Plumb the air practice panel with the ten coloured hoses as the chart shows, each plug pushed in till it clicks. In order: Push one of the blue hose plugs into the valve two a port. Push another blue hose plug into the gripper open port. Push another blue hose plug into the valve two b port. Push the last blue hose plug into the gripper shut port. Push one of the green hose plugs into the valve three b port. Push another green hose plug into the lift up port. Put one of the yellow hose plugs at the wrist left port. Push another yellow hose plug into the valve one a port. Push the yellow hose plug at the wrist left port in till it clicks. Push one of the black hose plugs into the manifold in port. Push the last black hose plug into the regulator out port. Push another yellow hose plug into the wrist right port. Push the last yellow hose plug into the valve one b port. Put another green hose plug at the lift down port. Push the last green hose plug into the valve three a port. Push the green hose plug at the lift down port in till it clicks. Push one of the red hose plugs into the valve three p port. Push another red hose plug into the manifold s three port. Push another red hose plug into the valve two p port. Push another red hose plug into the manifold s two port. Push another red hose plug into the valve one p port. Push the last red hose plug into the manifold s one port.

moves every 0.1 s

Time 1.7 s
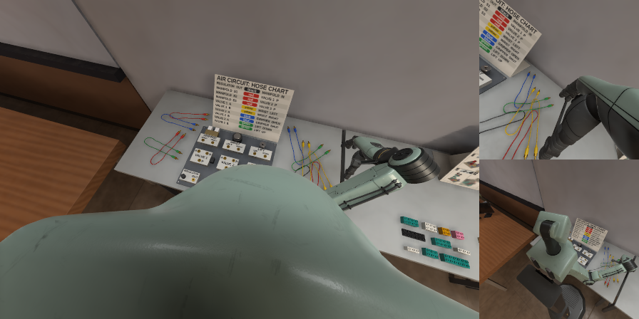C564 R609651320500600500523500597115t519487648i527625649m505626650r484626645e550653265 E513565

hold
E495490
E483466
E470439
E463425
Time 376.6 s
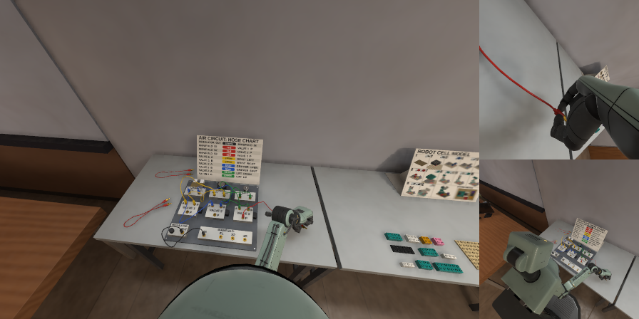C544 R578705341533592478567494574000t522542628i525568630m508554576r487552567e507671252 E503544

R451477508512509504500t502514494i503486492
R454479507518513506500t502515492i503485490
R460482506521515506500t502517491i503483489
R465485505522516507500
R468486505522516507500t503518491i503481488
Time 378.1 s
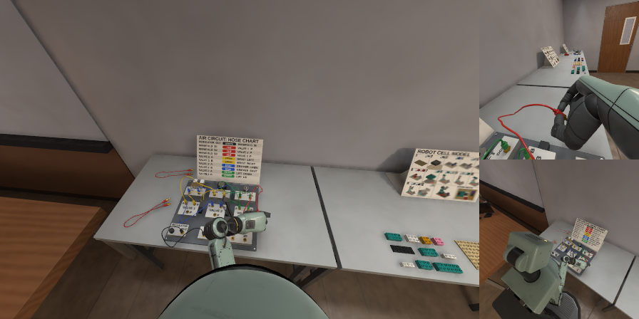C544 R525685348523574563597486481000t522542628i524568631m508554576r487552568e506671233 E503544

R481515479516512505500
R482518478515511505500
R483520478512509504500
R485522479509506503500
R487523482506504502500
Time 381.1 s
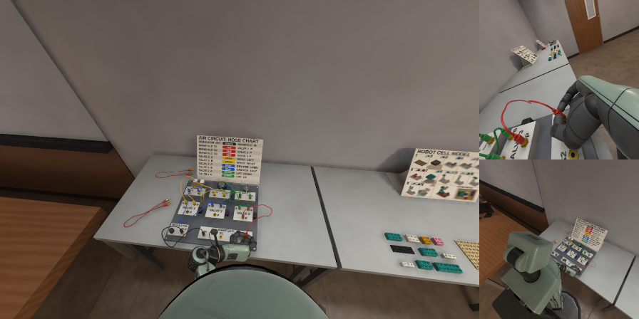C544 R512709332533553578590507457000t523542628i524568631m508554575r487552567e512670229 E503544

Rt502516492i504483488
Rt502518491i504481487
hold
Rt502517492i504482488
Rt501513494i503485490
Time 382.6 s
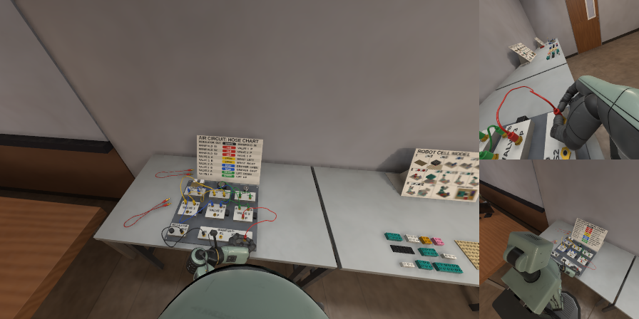C544 R510711329532558575590507456001t522541629i525568630m508554575r487552568e513670228 E503544

R499502500
hold
hold
hold
Rt500507497i501492495m500500501
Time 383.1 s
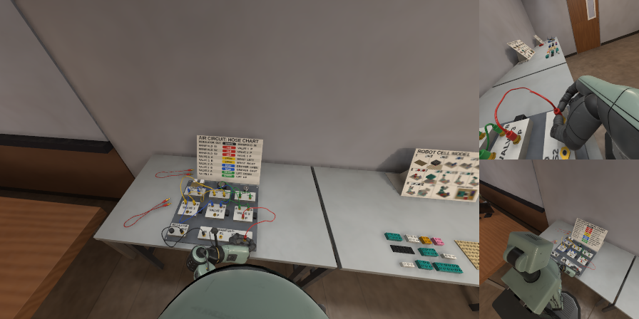C544 R510711329531561573590507456001t522541629i525568630m508554575r487552568e513670229 E503544

R499502499t501513494i502487492m500500502r500499502
R499504499t502520490i503481488r500499501
R499506499
R500507499m500500499r500500499
R500509499r500501499
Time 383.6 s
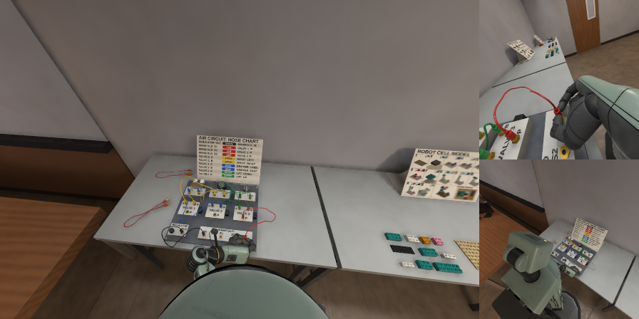C544 R510712329531560573590507456001t523541629i526568630m508554577r487551568e513670229 E503544

R499510499
R499508500
R500508500t502520488i503482489
hold
hold
hold
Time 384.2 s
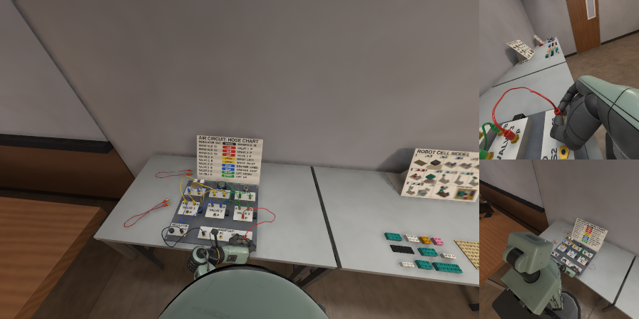C544 R510713329531560574590507456002t522540629i525568630m508554576r487552568e513670229 E503544

hold
R499506499t501511495i502491496
R499503499t500501500i500499500
R499502499t500499500i500501500
R499501499
R499499499t500499500i500501500
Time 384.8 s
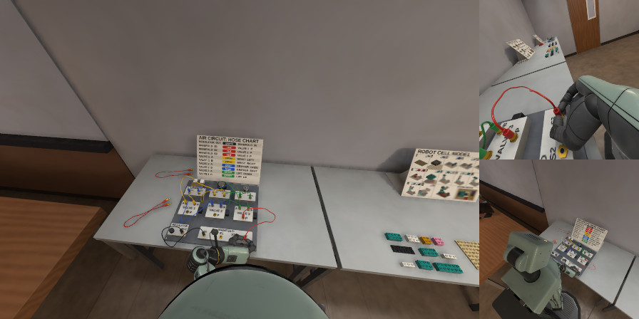C544 R510713328531561573590507456003t523539629i525569630m508554576r487552568e513670229 E503544

R499497499t500498500i500501500
R499489503t500495500i499505500m500500501r500500501
R499478507501500499500i499508500m500499506r500498505
R499468510501499498500t500498500m500500507r500497508
R498460513500497496500m500500507r500497508
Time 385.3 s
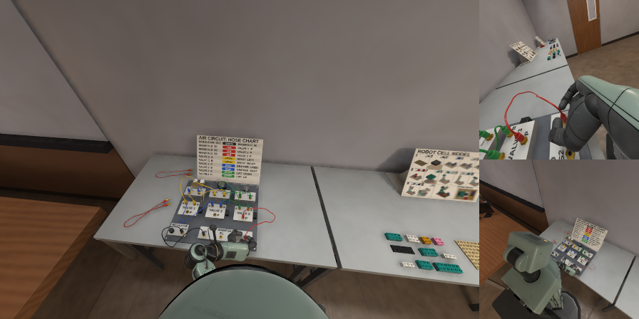C544 R510704331531560574590506457011t522534629i524576630m508553581r487550572e512670230 E503544

R493455519496492493500i500501501m500500507r500499506
R487455525492487490500m500499506r500500504
R481462528489483488500
R475472530486481487500
R472480530485480487500m500500501
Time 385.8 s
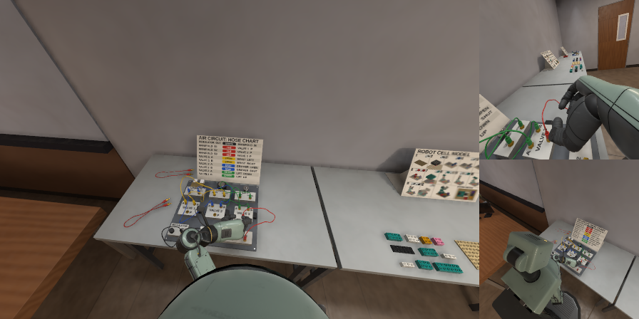C544 R501683344524568569597483482011t522535629i524577631m508552589r487549579e506671239 E503544

R470486529485480488500
R468491528485479488500r500499501
R467495527486479487500
R465498527486479487500
R464500526486479487500
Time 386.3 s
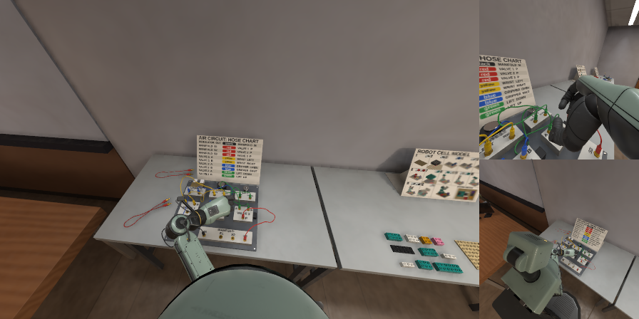C544 R483678359519582555588461528011t522535629i524577631m508552589r487548580e497671250 E503544

R463502525486479487500
R461503525487479487500
R460504524487478487500
R459506523487478487500
R457508522488478487500
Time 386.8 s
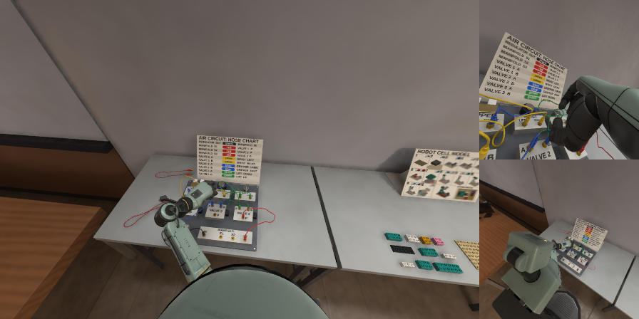C544 R462680372523589539557455569011t522535629i524577631m508552589r487548580e487668262 E503544

R455509521489477488500
R454510520490477488500
R454510518490477488500
R452511517490476489500
R450513515490476489500
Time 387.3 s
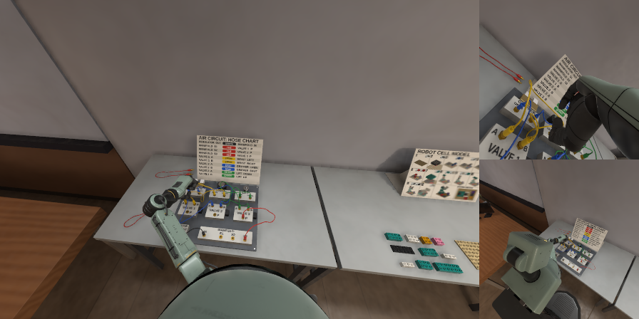C544 R437686383530590532510464593011t522535629i524577631m508552589r487548580e476663273 E503544

R449514513491475489500
R447515511492474490500
R446517508492475491500
R446518504492475493500
R449520501492477495500
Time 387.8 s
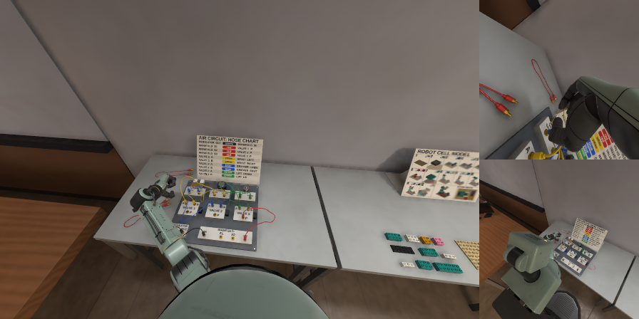C544 R411693388535588532465480592011t522535629i524577631m508552589r487548580e464654283 E503544

R455522498493479496500
R463522495494483499500
R470523492494488501500
R480523492495492502500
R488521494496495502500
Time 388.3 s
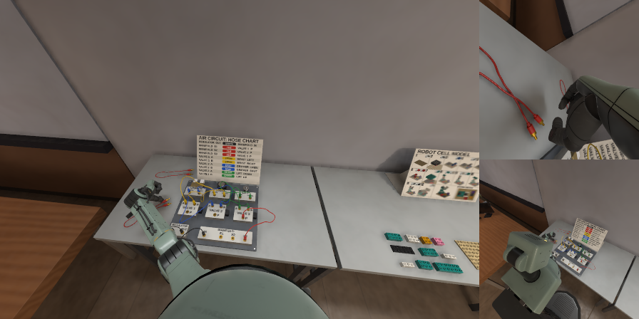C544 R390705386531590532437494578011t522535629i524577631m508552589r487548580e456647288 E503544

R495517496
R498511498
R500506499
hold
hold
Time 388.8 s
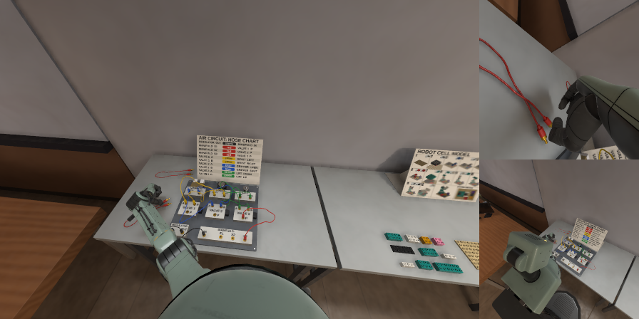C544 R387711385528591530435495576011t522535629i524577631m508552589r487548580e455647288 E503544

hold
hold
R505502505
R509504509500501500500
R513506514
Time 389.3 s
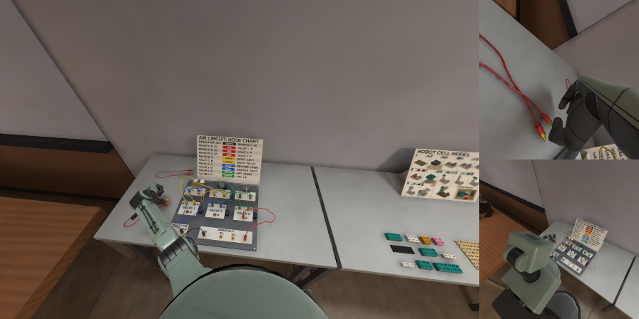C544 R390713388529591530436495576011t522535629i524577631m508552589r487548580e456646290 E503544

R516506517500501501500
R517509517
R515511515500501500500
R512513512
R508513508
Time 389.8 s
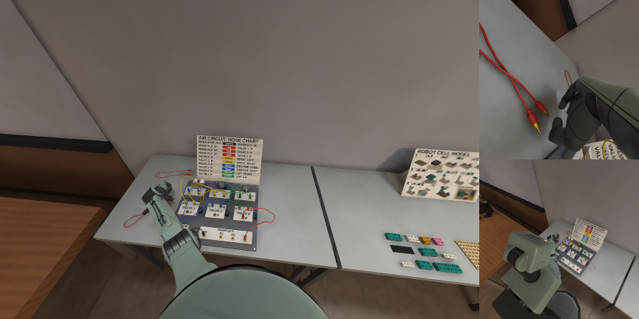C544 R398718396529591529437495578011t522535629i524577631m508552589r487548580e458644295 E503544

R505513504
R502513501
R500510500
R499507499
R496503497
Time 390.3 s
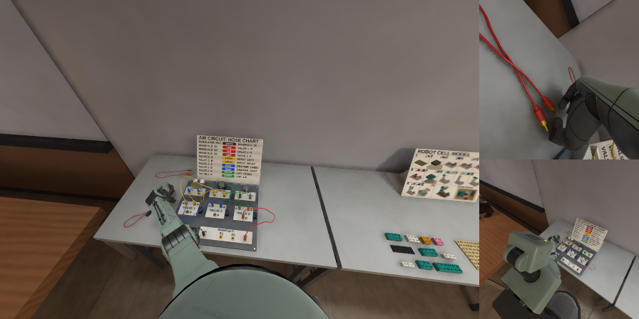C544 R398724396529591529437495578011t522535629i524577631m508552589r487548580e457641297 E503544

R494501494
R493501493
R493501493
R494501492
R495501491
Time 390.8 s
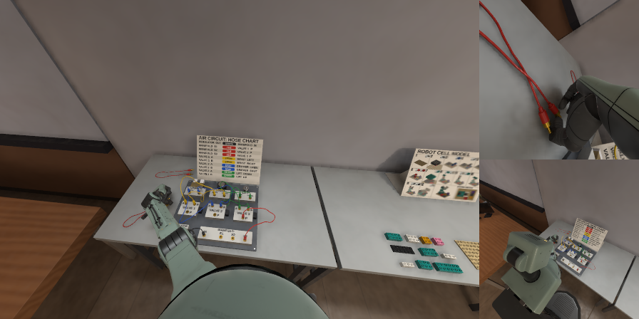C544 R395724393529591529437495577010t522535629i524577631m508552589r487548580e455642296 E503544

R494501491i499501500
R494501492
R493501493
R493501493
R496501496
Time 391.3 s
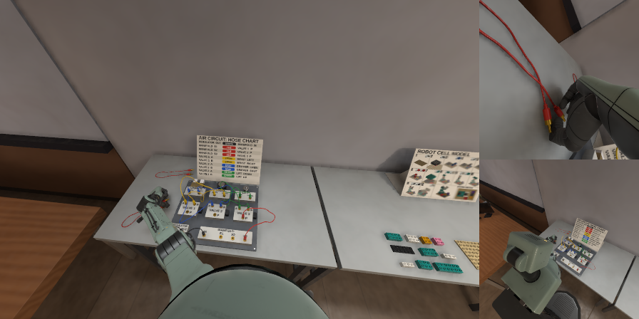C544 R391724389529591529437495577011t522536628i523578631m508552589r487548580e454643293 E503544

R499501499i500499500
hold
hold
R498501498t501499501
R497502497t501501501i500498500
R498502498t501504500i501495500
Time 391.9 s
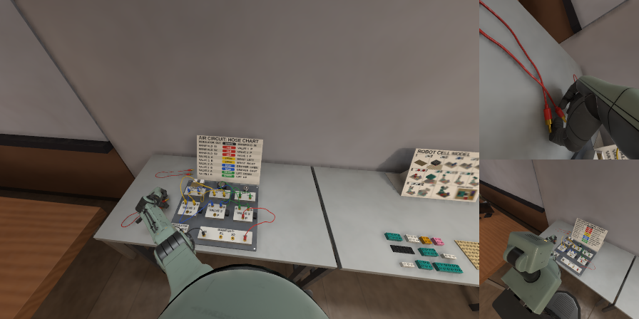C544 R390724388529591529437495577010t522536628i523577631m508552589r487548580e453643293 E503544

hold
R500503500i501495500
R500505500t500502500i500495500
hold
R501506499t500502501i500496501
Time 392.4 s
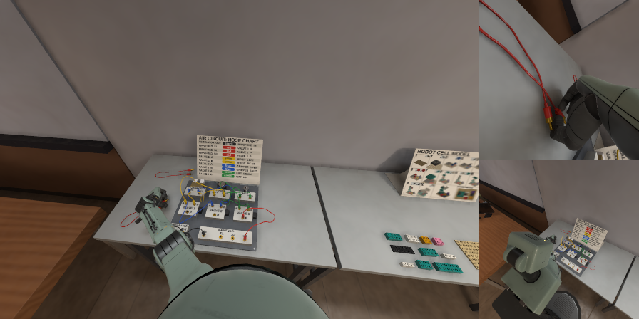C544 R389724388528591530437494577002t522540628i524570630m508552589r487548580e453642293 E503544

Rt501498500i500500501
Rt501505498i501495498m500500498r500501498
R502502499t502512494i502488494m500499496r500500496
R502497498t503518491i504484491
R501490499m500500496r500500496
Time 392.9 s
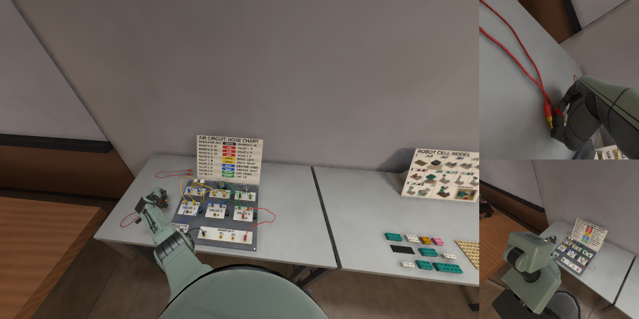C544 R390724387529591529437495578000t522541628i524568630m508552586r487548577e454643292 E503544

R500485500i503484491m500500496r500500497
R501484500t502514494i503488494m500500496r500500497
R501485500t501509496i501492496m500500496r500501497
R500490501m500500496r500501497
Rm500500496r500501497
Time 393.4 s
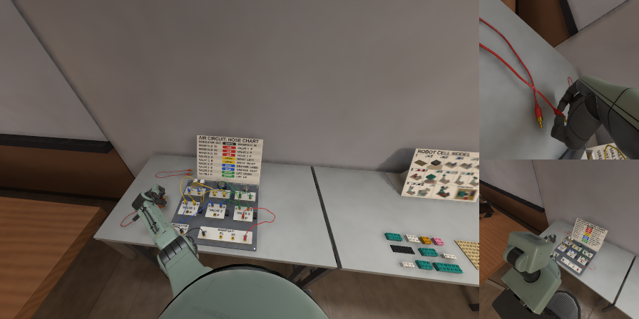C544 R390716388528591529437495577000t521541628i524568630m508552580r487549572e456646290 E503544

Ri502492496m500500497r500501497
hold
Rm500502498r500501498
hold
Rr500502499
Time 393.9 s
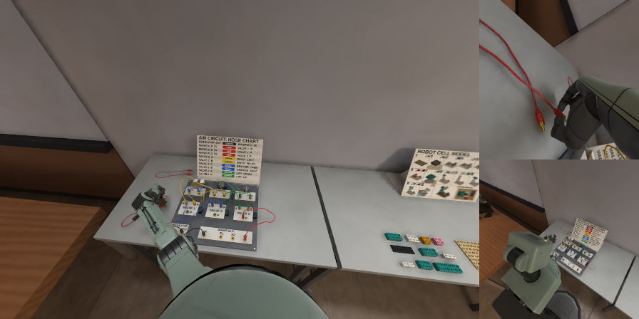C544 R390716388529591529437495577000t521541628i525568631m508554576r487551568e455645290 E503544

hold
hold
hold
hold
hold
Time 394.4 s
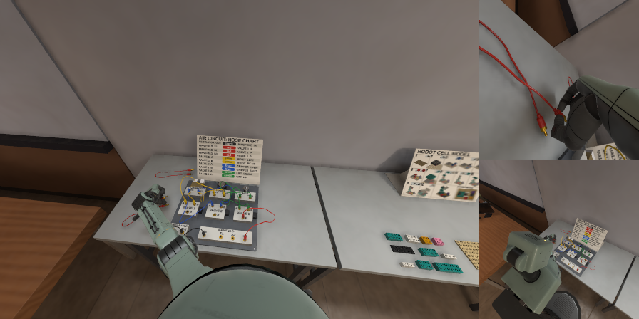C544 R390716388529591529437495577000t521541628i525568631m508554576r487552568e455645290 E503544

R500490498
R500480494
R500473486t503509496i501491495
R500469478t503511495i501489494
R499464471t503513494i502487493
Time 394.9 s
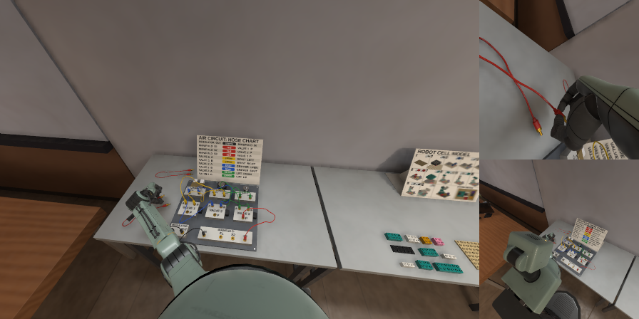C544 R390705382528591530437494577001t522541628i524568630m508554576r487552568e459651285 E503544

R500461468t503516492i503485491
R500458465t503518491i503483490
R501457463t503519490i503483489
R508459462t503519490i501481488
R518463463t504519490
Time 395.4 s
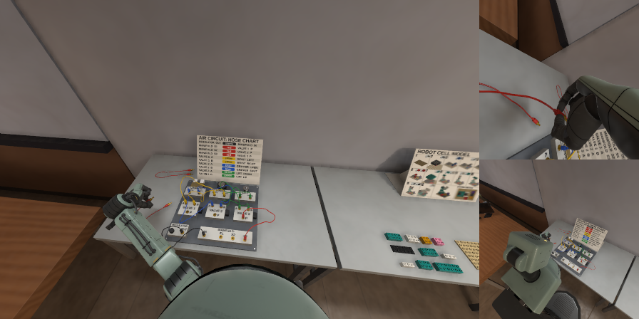C544 R391682362528591530437494577000t521542628i525568631m508554576r487552568e463657274 E503544

R534475471500502500500
R548488479500505502500
R554496486502511508500
R552499489504516513500
R547501491505519515500
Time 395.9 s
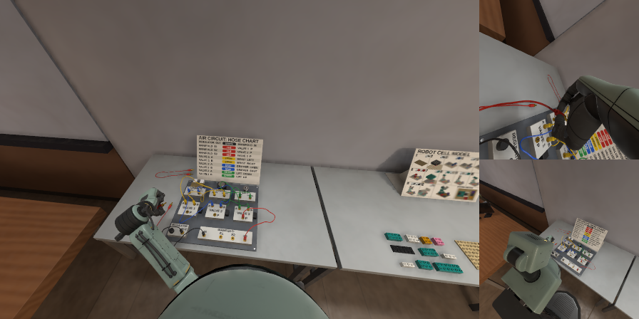C544 R415675350520593530450483585000t521542628i525568631m508554576r487552568e480667261 E503544

R540501492505521516500
R534500494505521517500
R531500495506521517500
R529501495506521517500
R528501494506521517500
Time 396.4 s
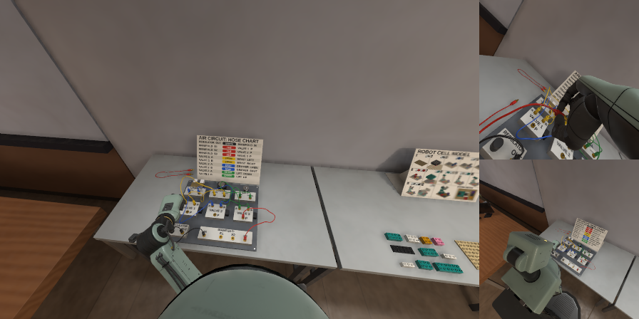C544 R432675347503594535490466593000t521542628i525568631m508554576r487552568e497671248 E503544

R528501494506521516500
R527501494506520516500
R526501494506520517500t506519490
R526501494506520517500
R527501495506521517500
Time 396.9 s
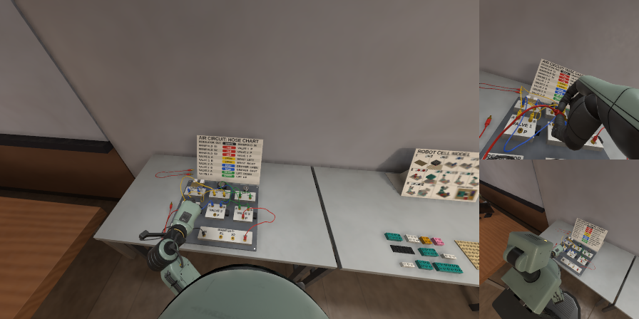C544 R448675344487586549542460582000t521542628i525568631m508554576r487552568e508671239 E503544

R527502496506521517500
R526504498505520516500
R526507501505520516500
R523512507506521517500
R519516514506521517500
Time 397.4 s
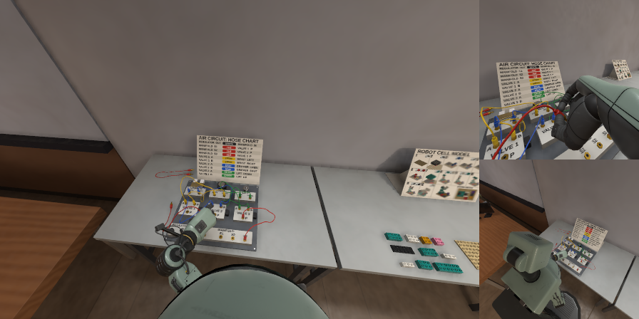C544 R462678345482574564581474553000t521542628i525568631m508554576r487552568e512671235 E503544

R514519520506520516500
R509522525505520516500
R506526528504518515500
R506528528504515513500
R506528525503511509500
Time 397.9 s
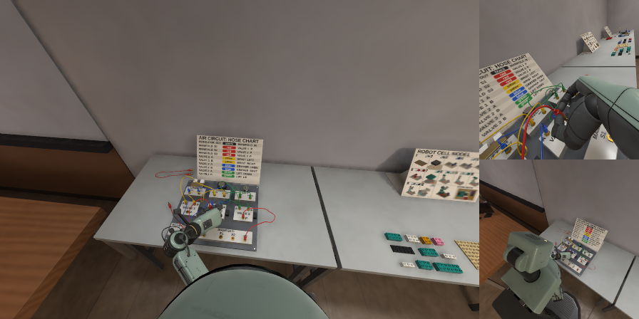C544 R468690359486562577598497520000t521542628i525568631m508554576r487552568e503671242 E503544

R505527521502506505500
R502525514
R501522506
R500517502499500500500
R500513500t506518491i503481487r500500499
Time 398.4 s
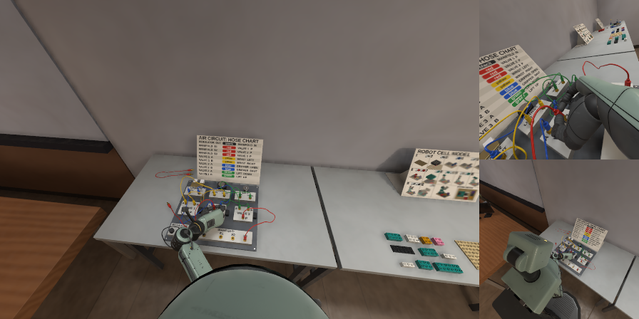C544 R469703366488560579599502514000t521542628i525568631m508554576r487552568e500671247 E503544

R500507499t506516493i503483489
Rt505512495i502487491m500501499
R500500500t504509497i501490494
Rt502509496
hold
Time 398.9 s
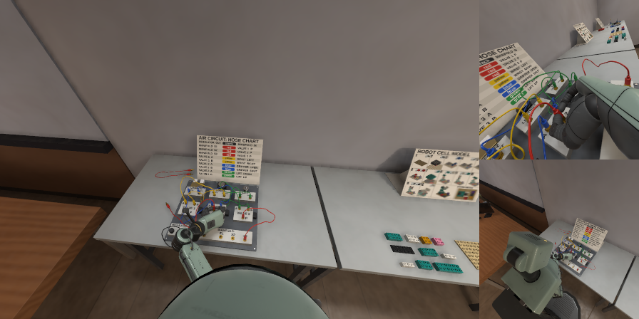C544 R469705366488561579599502514001t525541629i525567631m508555575r487552567e500671247 E503544

hold
hold
hold
R500502499501498497500
R500504499501496495500
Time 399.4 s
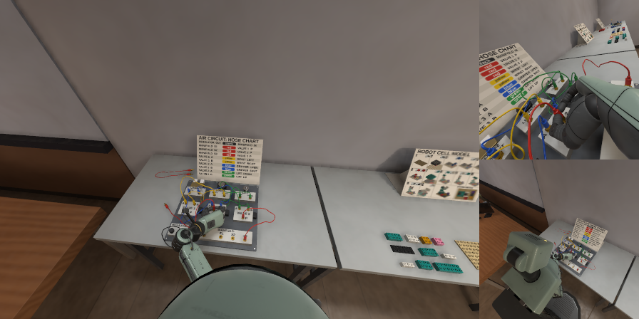C544 R469705366488561579599500515001t525541629i525567631m508555575r487552567e500671246 E503544

R500504499501495494500
R501503499502495494500
R500504500
R500505500
R500505500
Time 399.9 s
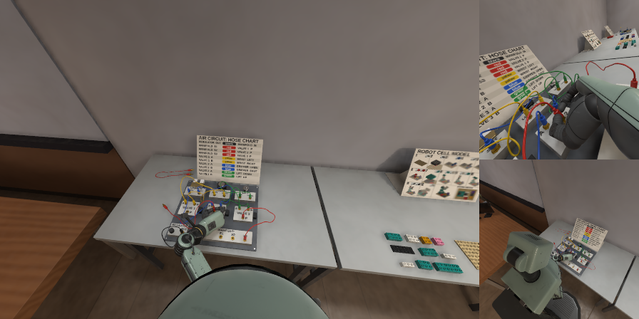C544 R469708365487560579597492521001t525541629i525567631m508555575r487552567e501671245 E503544

R500505500
R500504499
R501504499
Rt500509496m500499501
Rt500510495i502490494
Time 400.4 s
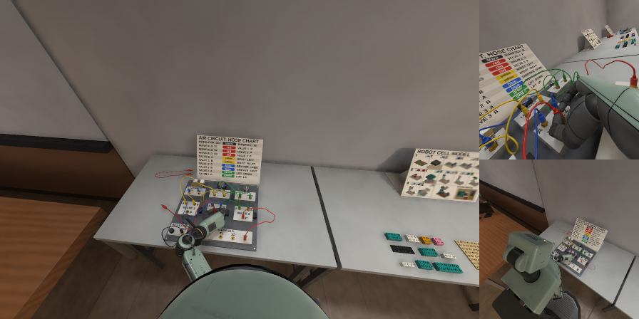C544 R469710365487560579597492521001t525541629i525567631m508555575r487552567e501671245 E503544

R500501500t500512494i503488493
Rt500514493i503487492
R500501500500500499500t500516492i502485490
Rt500518491i500483489
Rt500520489i499482487
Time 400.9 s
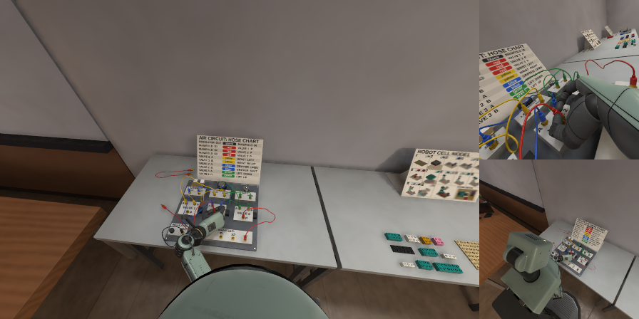C544 R469710365488560579597492521000t525541629i528566630m508554576r487552567e501671245 E503544

hold
Ri502482488
Rt501518491i502483489
Rt501515493i502487492
Rt500512495i501489494
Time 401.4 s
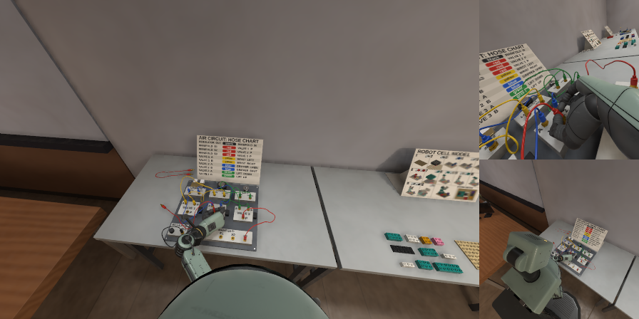C544 R469710365488560579597492521000t524541629i526567630m508554576r487552567e501671245 E503544

R502501497t500510496i501491495
R502501494t500509496i501492495
R502502493t499508496
R501503494i501493496
R501503495t498507496
